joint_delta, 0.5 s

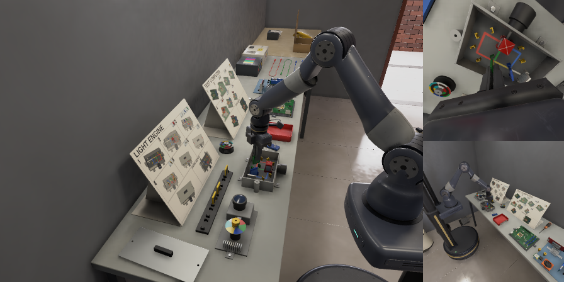R joints 37 52 81 0 47 108, 453 -298 64, 0 0 -100, -56 83 0, 4. Torso joints 536. Base. Camera 508 721 771, 11 -84 -53, -99 -11 -2

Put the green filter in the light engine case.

R498505502500493501496 B500500500
